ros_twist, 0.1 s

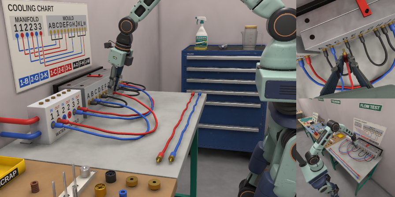R 675 -15 103, 33 -6 -94, -12 -99 2, 16. Base. Camera 185 1081 398, 28 -92 -28, -96 -28 -3

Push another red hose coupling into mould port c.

twist: {linear: {x: 0.061, y: 0.019, z: -0.071}, angular: {x: 0.04, y: 0.02, z: 0.33}}
gripper: {position: 0.000}
cmd_vel: {linear: {x: 0.000, y: 0.000}, angular: {z: 0.00}}
